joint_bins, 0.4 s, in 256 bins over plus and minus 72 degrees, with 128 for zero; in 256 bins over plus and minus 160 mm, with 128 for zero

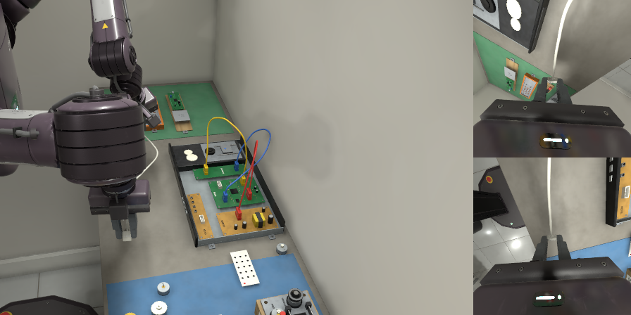R joints 116 42 -126 139 -64 -4 -79, 315 -153 60, 5 1 -100, 98 -18 5, 19. L joints 127 10 -130 125 -71 12 -56, 375 171 97, 12 43 -90, -90 -33 -28, 19. Torso joints 727. Base. Camera 296 -869 774, 26 76 -59, 96 -27 7

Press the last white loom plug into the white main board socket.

133 146 139 126 126 126 147 0 131 142 134 132 134 114 157 1 128 128 128 128
